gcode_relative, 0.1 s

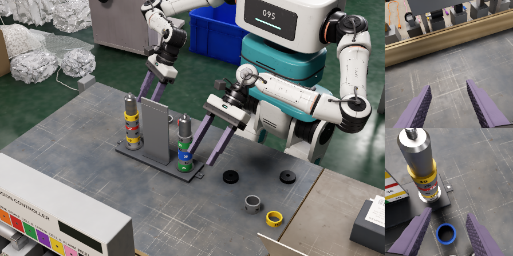R 459 -258 127, 46 -13 -88, -28 -96 -1, 62. L 591 129 209, 71 -1 -70, 0 -100 0, 62. Base. Camera 1425 889 1187, -57 -54 -62, -69 72 1

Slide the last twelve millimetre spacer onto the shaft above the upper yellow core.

T1 G91 G1 X-10.2 Y-5.1 Z-4.7 A1.1 B3.1 C-2.6 S61.9
